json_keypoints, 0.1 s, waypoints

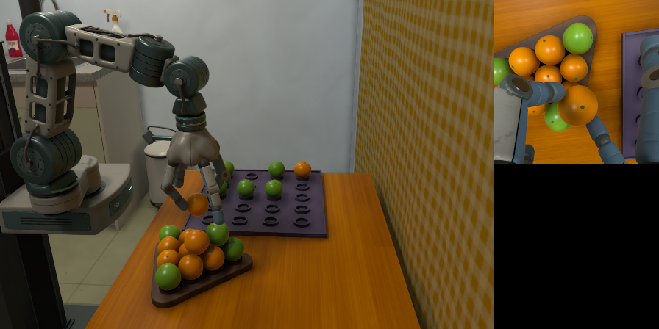R 444 -217 145, 0 1 -100, 81 59 1, 42, tips 0 -31 157, 101 0 154, 0 30 157, -98 0 156. Base. Camera 650 -1096 580, -10 92 -37, 99 10 -3
{"arm": {"points": [443.3, -218.2, 265.0, 418.6, -235.5, 144.7, 468.9, -198.6, 145.3], "thumb": [0.0, -31.2, 156.9], "index": [101.4, 0.0, 154.2], "middle": [0.0, 30.2, 157.5], "ring": [-97.6, 0.0, 155.8]}, "base": [0.0, 0.0, 0.000]}

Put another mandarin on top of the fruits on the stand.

{"arm": {"points": [439.4, -239.9, 253.0, 420.6, -253.6, 132.9, 459.3, -225.4, 133.1], "thumb": [0.0, -27.4, 155.4], "index": [98.2, 0.0, 155.8], "middle": [0.0, 21.6, 154.4], "ring": [-98.0, 0.0, 155.6]}, "base": [0.0, 0.0, 0.001]}
